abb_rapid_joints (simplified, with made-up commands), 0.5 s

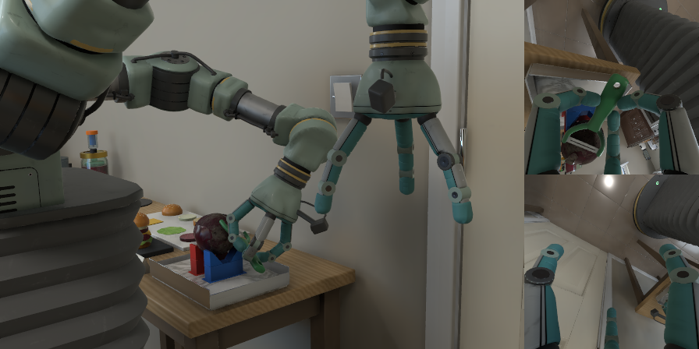R joints -25 131 20 118 -82 76 106, 397 -349 251, 0 0 -100, 0 100 0, 142, tips 0 -82 147, 71 41 147, -71 41 147. L joints 93 -3 -116 65 -99 116 -106, 446 14 84, -43 28 -86, -61 -79 5, 21, tips 0 17 131, 23 -12 133, -12 -4 129. Torso joints 357. Base. Camera -84 -739 386, 60 78 -17, 79 -61 -3
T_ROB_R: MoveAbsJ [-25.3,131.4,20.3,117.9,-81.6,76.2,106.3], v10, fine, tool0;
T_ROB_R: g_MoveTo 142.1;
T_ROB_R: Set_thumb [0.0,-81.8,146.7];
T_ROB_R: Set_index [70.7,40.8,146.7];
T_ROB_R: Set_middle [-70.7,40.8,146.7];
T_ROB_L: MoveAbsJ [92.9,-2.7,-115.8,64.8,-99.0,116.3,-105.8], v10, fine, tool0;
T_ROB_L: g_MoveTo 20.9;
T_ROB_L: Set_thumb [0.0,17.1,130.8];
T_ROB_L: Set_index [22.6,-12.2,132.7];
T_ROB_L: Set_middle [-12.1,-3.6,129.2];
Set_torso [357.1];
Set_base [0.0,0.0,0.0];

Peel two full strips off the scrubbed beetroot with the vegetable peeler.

T_ROB_R: MoveAbsJ [-25.4,131.5,20.3,117.9,-81.6,76.2,106.4], v10, fine, tool0;
T_ROB_L: MoveAbsJ [93.9,-7.5,-117.1,58.9,-98.7,119.0,-109.0], v50, fine, tool0;
T_ROB_L: g_MoveTo 5.9;
T_ROB_L: Set_thumb [0.0,14.2,127.7];
T_ROB_L: Set_index [8.9,-5.8,124.6];
T_ROB_L: Set_middle [-6.0,-5.2,127.7];
Set_base [-0.1,0.2,0.0];
